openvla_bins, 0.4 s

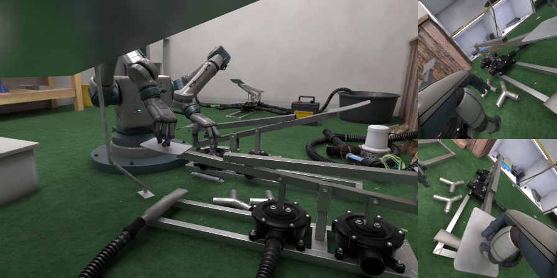R -145 6 886, -17 94 29, 79 30 -53, 12, tips 15 35 121, 23 62 123, 6 62 123, -9 31 79, -18 32 71. L -11 27 1069, 10 99 6, -79 4 61, 60, tips 15 -10 122, 24 -85 123, 6 -85 123, -9 -31 79, -18 -32 70. Camera 495, 0 -97 -26

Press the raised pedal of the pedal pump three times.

125 189 145 129 128 130 46 128 129 128 129 129 127 128 128 128 128 128 128 128 128 128 128 128 128 128 128 128 166 128 128 128 128 128 128 128 128 128 128 128 128 128 128 128
